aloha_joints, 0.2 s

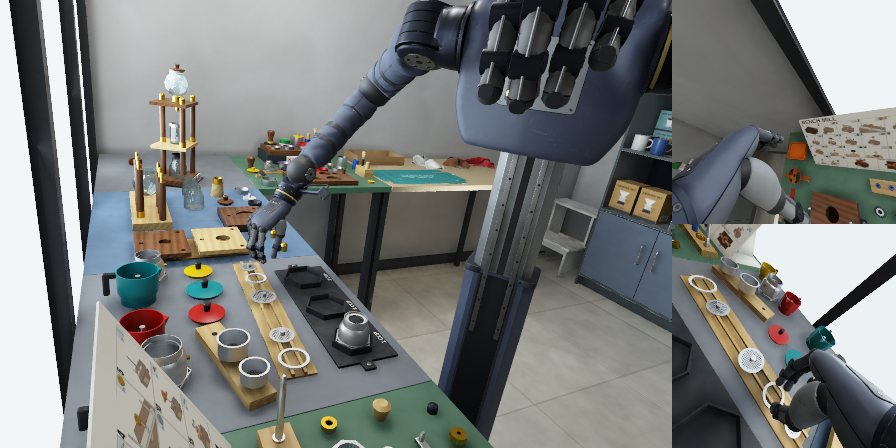R joints -67 35 25 105 53 -14 -3, 161 -500 78, 0 0 -100, 98 -22 0, 22, tips 15 28 125, 23 65 126, 6 65 125, -10 40 66, -22 39 60. L joints 88 16 -63 84 51 -97 55, 630 40 536, 0 0 -100, -100 0 0, 96, tips 15 12 123, 21 -106 124, 4 -106 125, -13 -107 122, -28 -104 102. Torso joints 899. Base. Camera 949 86 538, -83 -43 -35, -50 86 11
[1.532, 0.283, -1.095, 1.458, 0.889, -1.701, 0.968, 1.00, 0.015, 0.012, 0.123, 0.021, -0.106, 0.124, 0.004, -0.106, 0.125, -0.013, -0.107, 0.122, -0.028, -0.104, 0.102, -1.166, 0.617, 0.431, 1.828, 0.917, -0.237, -0.057, 0.23, 0.015, 0.028, 0.125, 0.023, 0.065, 0.126, 0.006, 0.065, 0.125, -0.010, 0.040, 0.066, -0.022, 0.039, 0.060, 0.899, 0.000, 0.000, 0.000]

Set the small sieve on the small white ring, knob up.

[1.534, 0.282, -1.094, 1.456, 0.890, -1.702, 0.967, 1.00, 0.015, 0.012, 0.123, 0.021, -0.106, 0.124, 0.004, -0.106, 0.125, -0.013, -0.107, 0.122, -0.028, -0.104, 0.102, -1.161, 0.662, 0.445, 1.698, 1.157, -0.183, -0.198, 0.23, 0.015, 0.029, 0.124, 0.023, 0.064, 0.125, 0.006, 0.065, 0.125, -0.010, 0.041, 0.065, -0.021, 0.039, 0.060, 0.898, 0.000, 0.000, 0.000]
